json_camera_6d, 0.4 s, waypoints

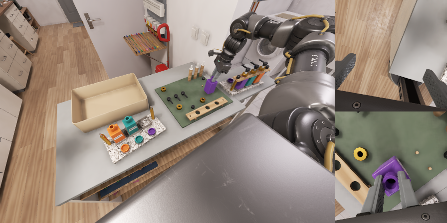R 278 -204 741, -21 59 78, -3 -80 60, 22. L -561 109 337, 0 60 80, 83 -45 34, 110. Base. Head -34 53. Camera 603, 0 -60 -80
{"right": {"position": [0.278, -0.204, 0.741], "rotation": [-0.977, -0.104, -0.186, -0.030, -0.798, 0.602], "gripper": 0.022}, "left": {"position": [-0.561, 0.109, 0.337], "rotation": [-0.561, -0.660, 0.500, 0.828, -0.447, 0.339], "gripper": 0.110}, "base": [0.000, 0.000, 0.000], "head": [-0.596, 0.922]}

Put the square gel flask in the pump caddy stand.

{"right": {"position": [0.217, -0.190, 0.701], "rotation": [-0.898, -0.435, 0.063, 0.393, -0.730, 0.558], "gripper": 0.015}, "left": {"position": [-0.561, 0.110, 0.337], "rotation": [-0.561, -0.660, 0.500, 0.828, -0.447, 0.339], "gripper": 0.110}, "base": [0.000, 0.000, 0.000], "head": [-0.595, 0.922]}
